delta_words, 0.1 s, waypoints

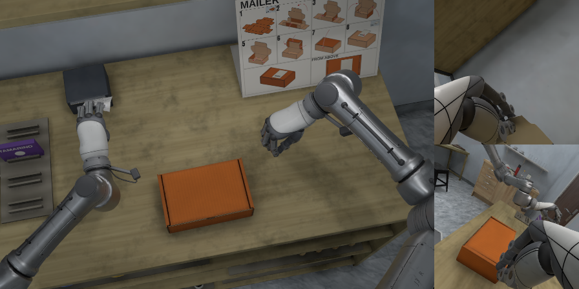R 144 1120 487, -11 98 -13, -97 -14 -22, 0, tips 18 44 134, 25 55 135, 7 54 135, -12 55 131. L -313 1117 594, -20 50 84, 10 86 -49, 0, tips 18 -49 132, 28 -59 134, 7 -59 135, -11 -53 130. Base. Camera 1298, 0 91 41, 100 0 0

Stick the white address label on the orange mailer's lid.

R down 1 away 1t500503499i500499499m500499499r500501500 L right 53 up 3 near 56 tipnear 1 ccw 1 tipright 1t501477488i494516492m499508495r500499500 B500500500
